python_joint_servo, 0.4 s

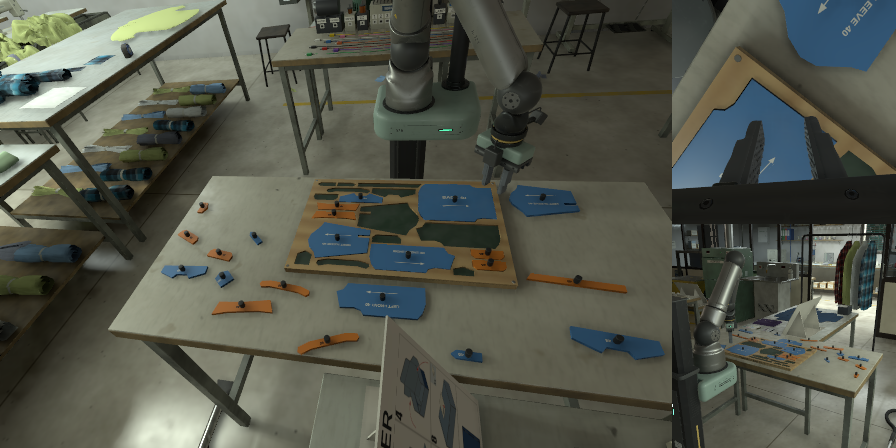R joints 2 33 37 119 -33 38 -76, 422 214 67, 0 0 -100, 72 69 0, 33. Torso joints 522. Base. Camera 1103 19 616, -68 -21 -71, -18 98 -12
arm.servo_j([0.029, 0.578, 0.654, 2.083, -0.575, 0.665, -1.320])
arm.gripper.move(0.033)
torso.move(0.522)
base.move(0.000, 0.000, 0.000)

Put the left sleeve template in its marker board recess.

arm.servo_j([-0.145, 0.700, 0.713, 1.931, -0.651, 0.762, -1.427])
